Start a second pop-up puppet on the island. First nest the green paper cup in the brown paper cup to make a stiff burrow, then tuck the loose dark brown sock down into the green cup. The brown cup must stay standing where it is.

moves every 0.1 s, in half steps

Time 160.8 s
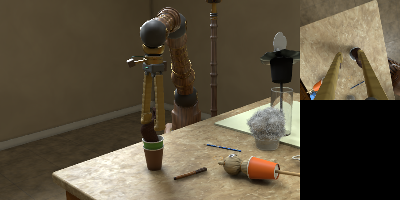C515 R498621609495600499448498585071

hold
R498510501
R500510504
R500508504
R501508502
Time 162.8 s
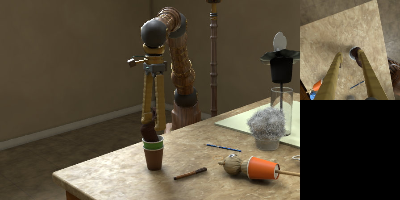C515 R498621610495600499448498585071

R495508494
R495508494
R494508497
hold
R499510503
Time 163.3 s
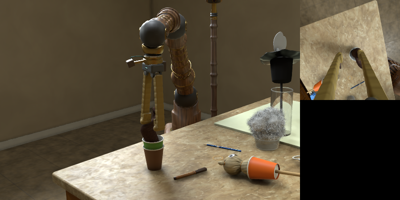C515 R498621609495600499448498586070

R500510504
R500508504
R501508502
hold
R500510496
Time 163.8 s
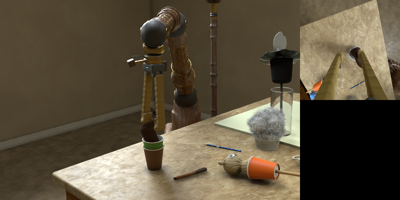C515 R498621610495600499448498586070

hold
hold
R498510496
hold
R499512494
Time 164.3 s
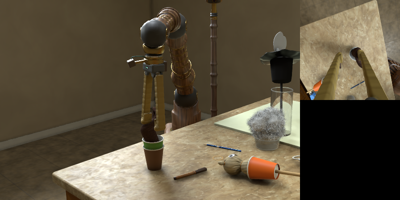C515 R498621609495600499448498586071

hold
R502512495
R504512498
R504514503
hold
